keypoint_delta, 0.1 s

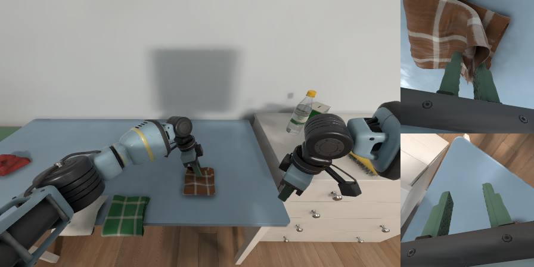R 249 406 228, -1 100 0, -70 -1 -71, 40. L -6 507 367, 32 92 -22, 4 22 97, 17. Base. Head 0 40. Camera 1339, 0 64 77, 100 0 0

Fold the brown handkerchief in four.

R500500500 L506496500488505517489506506 B500500500
